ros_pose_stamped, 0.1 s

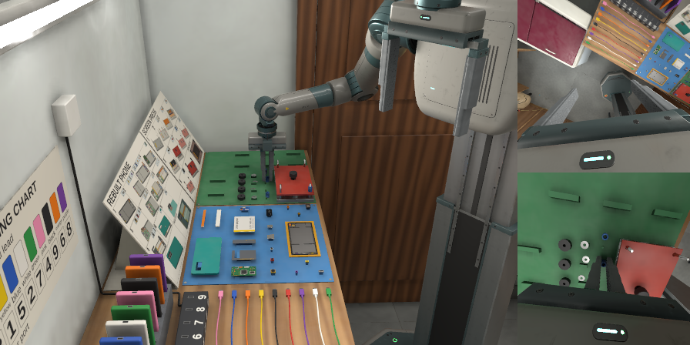R 177 -643 18, 0 0 -100, -80 60 0, 12. L 500 152 562, 0 0 -100, 0 -100 0, 128. Base. Camera 1152 577 843, -54 -70 -46, -79 62 -2
right_pose: {position: {x: 0.1770, y: -0.6434, z: 0.0180}, orientation: {x: 0.446, y: -0.895, z: 0.002, w: 0.001}}
right_gripper: {position: 0.0125}
left_pose: {position: {x: 0.4995, y: 0.1521, z: 0.5623}, orientation: {x: -1.000, y: 0.000, z: 0.001, w: 0.000}}
left_gripper: {position: 0.1280}
base: {forward: 0.0000, left: 0.0000, turn_left: 0.000}

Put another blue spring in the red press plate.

right_pose: {position: {x: 0.1769, y: -0.6431, z: 0.0181}, orientation: {x: 0.446, y: -0.895, z: 0.002, w: 0.001}}
right_gripper: {position: 0.0000}
left_pose: {position: {x: 0.4996, y: 0.1522, z: 0.5622}, orientation: {x: -1.000, y: -0.001, z: 0.001, w: 0.000}}
base: {forward: 0.0000, left: -0.0001, turn_left: 0.000}
